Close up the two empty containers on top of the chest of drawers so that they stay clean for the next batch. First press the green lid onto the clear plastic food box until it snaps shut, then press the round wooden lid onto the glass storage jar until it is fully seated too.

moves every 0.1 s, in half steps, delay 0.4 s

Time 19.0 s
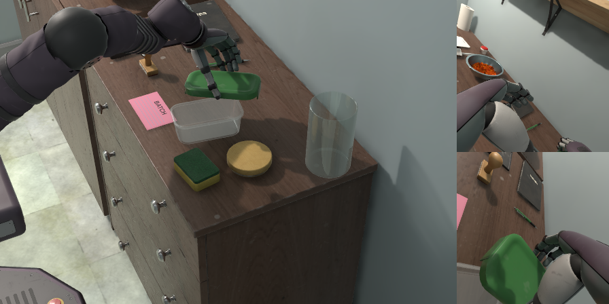C542 R489757598540590483512513598092t516491640i521597641m504598641r488593636l473594621e435663503 L418702621591538482485490402114t515524637i521391641m504391641r487390636l472389618e283639605

R472500471495466504500
R478500479496476502500
R487498488499486502500
R492498494
hold
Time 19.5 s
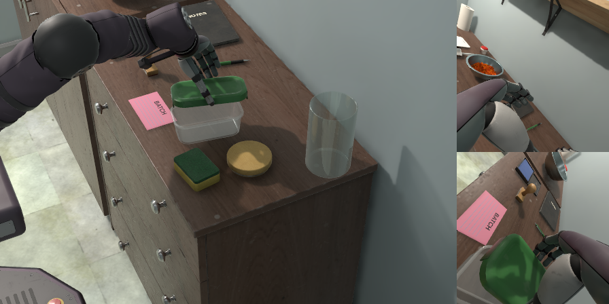C542 R481757591542591493479517596092t516491640i520597641m504598641r488593636l473594621e434661494 L417702621591538482485490402114t515524637i521391641m504391641r487390636l472389618e283639605

hold
hold
R503508492498498499500
R505518486497496500500
R504526485t500532501
R501526488
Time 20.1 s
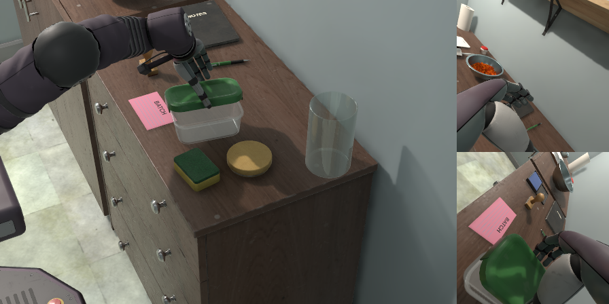C542 R480757590541591495475517595092t517491641i520597641m504598641r488593636l473594621e434662492 L418702621591538482485490402114t515524637i521391641m504391641r487390636l472389618e283639605

R500520493
R500512493
R500504493
R501500488503500500500
R502502487509500502500
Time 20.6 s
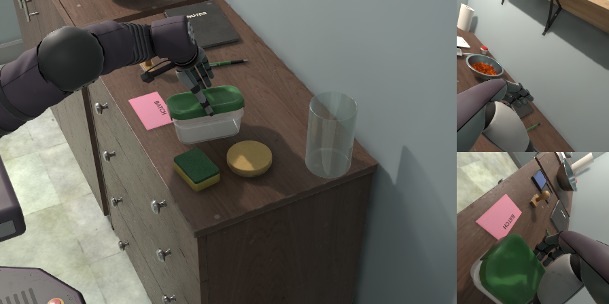C542 R481762588541591494473518595092t516491640i520597641m504598641r488593636l473594621e435664491 L418702621591538482485490402114t515524637i521391641m504391641r487390636l472389618e283639605

R501504486515500504500
R501508488521500506500
R500508490524500505500
R500510493519500504500
R499512494512500504500t499532501
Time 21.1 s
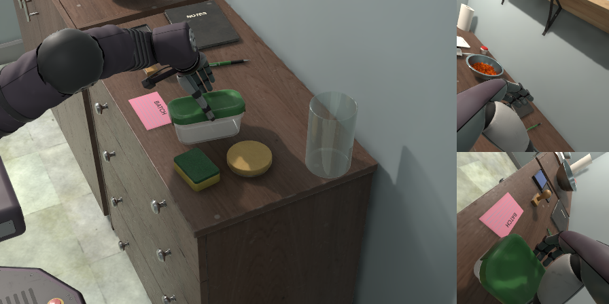C542 R482763586540591498473514595092t516491640i520597641m504598641r488593636l473594621e435664488 L417702621591538482485490402114t515524637i521391641m504391641r487390636l472389618e283639605

R500510497506500502500
R498508499
R498504499
hold
Rm501487499r500495500
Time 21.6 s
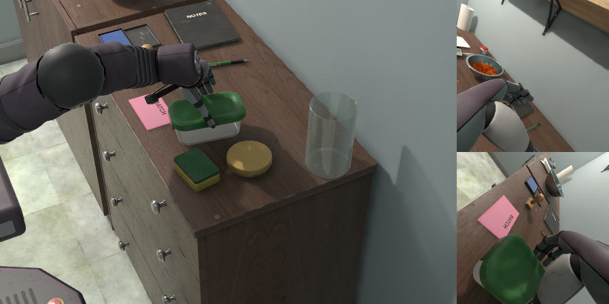C542 R482766585537592510473501596091t515491640i520597641m504598641r488593636l473594621e436666483 L418702621591538482485490402114t515524637i521391641m504391641r487390636l472389618e283639605

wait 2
R498508499
R498514499
R498520499
R500522497t502533500m500489499r500497500
R500522497
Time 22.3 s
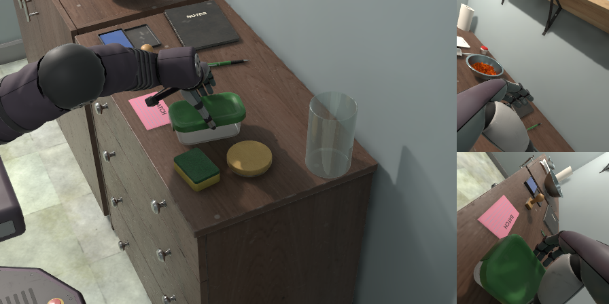C542 R482766585538592511473500596092t515490640i520597641m504597641r487592636l473594621e436666484 L418702621591538482485490402114t515524637i521391641m504391641r487390636l472389618e283639605

R500524497
Rt502535501i501482500
hold
R501514496
R501508496
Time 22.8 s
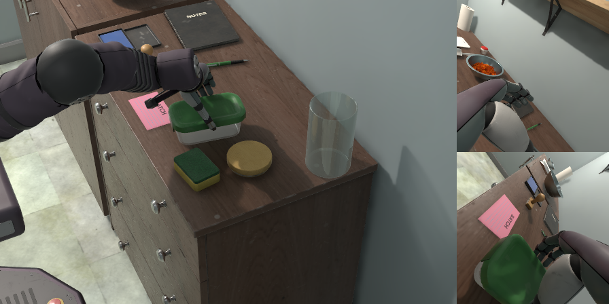C542 R482767586538592511472500596092t514489640i520596641m504596640r487591636l473594621e436665486 L417702621591538482485491402114t515524637i521391641m504391641r487390636l472389618e283639605

R501502496
R500498497
hold
hold
hold
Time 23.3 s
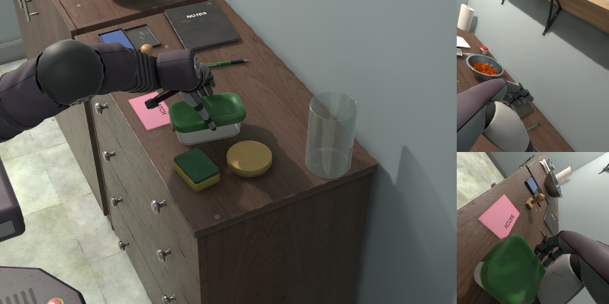C542 R482767586538592511472499596092t514490640i520596641m504596640r487592636l473594621e436666485 L417702621591538482485490402114t515524637i521391641m504391641r487390636l472389618e283639605

Rt500517502i500491500m500495500r500498500
Rt499500500i500499500m500499500r500500499
Rt500498500i500502500m500502500r500502500l500502500
Rt500496500i500504500m500504500r500505500l500504500
Rt501492499i500510500m500510500r500515501l500510500
Rt501491499i501510500m500510500r500517500l500513498
R498496499t500494499i501505500m500505500r500511500l500508498
R498496499t500497499r500502500l500503499
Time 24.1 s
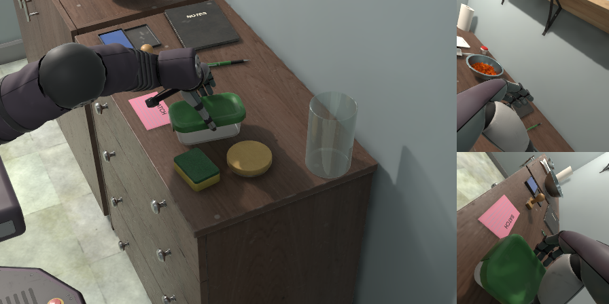C542 R482767585537592510473500596098t515487640i520599640m504599640r487594635l473597621e436666484 L418702621591538482485490402114t515524637i521391641m504391641r487390636l472389618e283639605

Ri500499500
hold
hold
hold
R498498499
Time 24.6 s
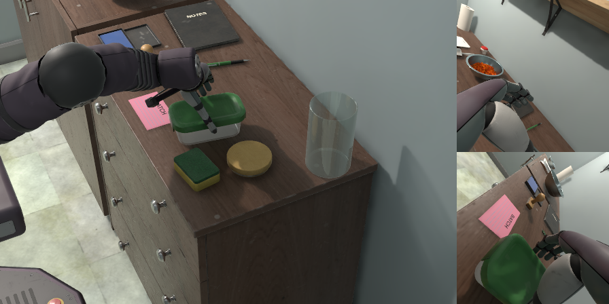C542 R482767585537592510473501596114t515477638i521608641m504608640r487609636l472609619e436666484 L418702621591538482485490402114t515524637i521391641m504391641r487390636l472389618e283639605

hold
R498480499
R498452499
R505434494500506500500e487488470
R512436484500516500500e474468485
R521454476500526500500e460446510
R527472470500534500500e450434533
R528484469501536498500e454440538
